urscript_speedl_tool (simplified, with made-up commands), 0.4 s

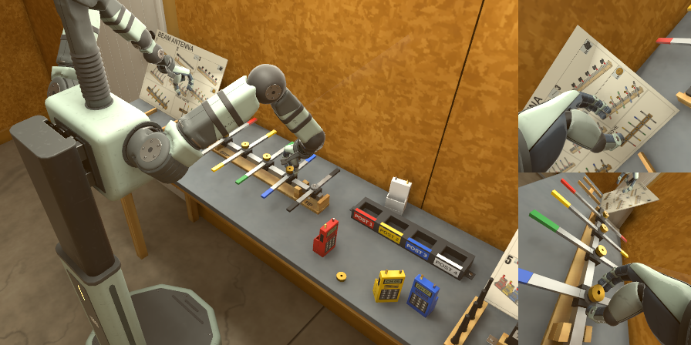R 87 939 1120, 0 100 1, -36 -1 93, 36, tips 13 15 104, 20 64 105, 5 63 105, -8 33 55. L -296 864 1499, -1 100 -1, -68 -1 -74, 37, tips 13 -14 104, 20 -64 106, 5 -64 105, -9 -34 56. Base. Camera 1031, -1 65 76, 100 2 0

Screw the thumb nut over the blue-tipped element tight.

right: speedl(in_tool([0.005, 0.002, 0.001, 0.00, -0.01, -2.14]), a=5)
right: rq_move(141)
right: set_thumb([0.000, 0.000, 0.000])
right: set_index([0.000, 0.000, 0.000])
right: set_middle([0.000, 0.000, 0.000])
right: set_ring([0.000, 0.000, 0.000])
left: speedl(in_tool([0.000, -0.001, 0.000, 0.00, 0.00, 0.00]), a=5)
left: rq_move(140)
left: set_thumb([0.000, 0.000, 0.000])
left: set_index([0.000, 0.000, 0.000])
left: set_middle([0.000, 0.000, 0.000])
left: set_ring([0.000, 0.000, 0.000])
set_base([0.000, 0.000, 0.000])
